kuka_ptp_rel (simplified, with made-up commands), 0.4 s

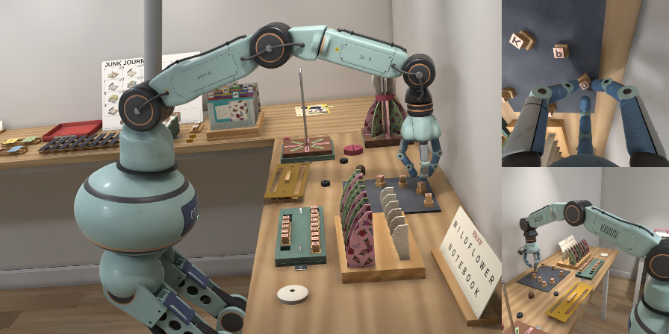R joints 5 55 47 1 69 21, 651 -54 60, -1 1 -100, 90 -44 -1, 23, tips 0 -19 147, 17 10 147, -17 10 147. Torso joints 228. Base. Camera 525 -1549 604, -18 93 -31, 98 16 -11

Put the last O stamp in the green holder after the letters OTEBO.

PTP_REL {A1 0.02, A2 1.36, A3 0.36, A4 -0.01, A5 -1.64, A6 -0.66}
GRIP(22.8)
